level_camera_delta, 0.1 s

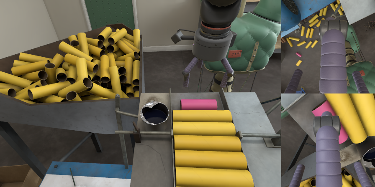R 156 290 421, -1 99 14, -11 13 -99, 102. L 445 145 416, 0 100 0, -99 0 10, 102. Camera 1354, -5 61 79, 100 9 0

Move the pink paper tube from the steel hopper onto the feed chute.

R500495499500500500500 L500500500500500500500
